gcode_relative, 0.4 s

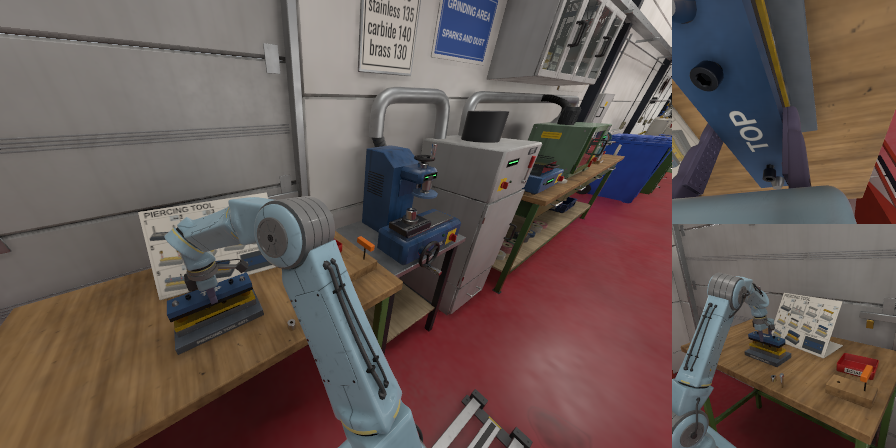R 573 166 113, 1 0 -100, -100 1 -1, 54. Base. Camera 15 134 585, 73 -49 -48, -56 -83 0

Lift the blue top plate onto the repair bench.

G91 G1 X-0.3 Y0.2 Z2.8 A0.0 B0.0 C0.0 S44.0
